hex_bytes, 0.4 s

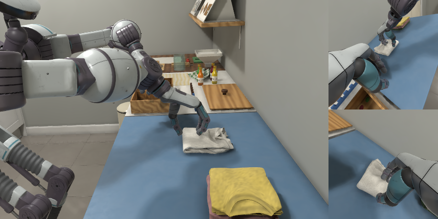R 66 423 862, 9 100 -1, 100 -9 -2, 46, tips 21 25 153, 30 91 154, 5 91 154. L -92 342 1088, -4 99 -15, -79 6 61, 20, tips 21 -37 153, 30 -78 154, 6 -78 154. Base. Camera 479, -2 37 93, 100 5 0

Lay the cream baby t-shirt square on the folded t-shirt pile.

80E7C08D47977FA8059BD800800800800800800800800800800800800800800800D44800800800800800800800800800800800800
